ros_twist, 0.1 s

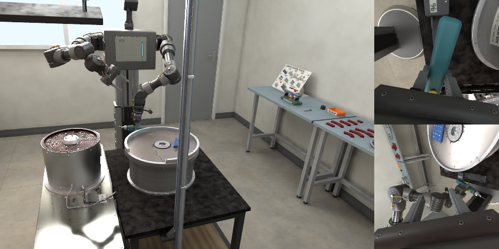R 539 -117 1247, -13 75 -64, 11 -64 -76, 55. L 349 -7 874, -1 -9 -100, 96 -28 2, 34. Base. Camera 2177 -345 1711, -86 33 -39, 34 94 6

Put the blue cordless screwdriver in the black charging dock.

right_twist: {linear: {x: 0.000, y: 0.000, z: 0.000}, angular: {x: 0.00, y: 0.00, z: 0.00}}
right_gripper: {position: 0.055}
left_twist: {linear: {x: 0.033, y: 0.031, z: -0.197}, angular: {x: 0.26, y: -0.02, z: 0.77}}
left_gripper: {position: 0.000}
cmd_vel: {linear: {x: 0.000, y: 0.000}, angular: {z: 0.00}}
